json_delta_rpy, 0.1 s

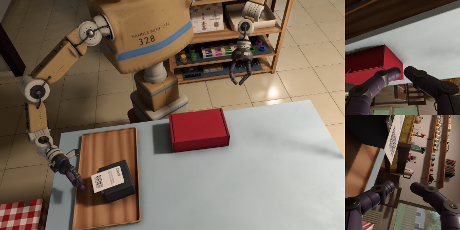R 421 -582 109, 97 21 -10, 5 20 98, 22, tips 0 -20 146, 0 19 146. L 407 202 136, 44 -50 -75, 75 66 0, 3, tips 0 10 146, 0 -10 146. Base. Camera 1058 -534 1054, -56 33 -76, 57 82 -7

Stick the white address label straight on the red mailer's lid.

{"right": {"position": {"x": -0.6, "y": 0.1, "z": -2.4}}}
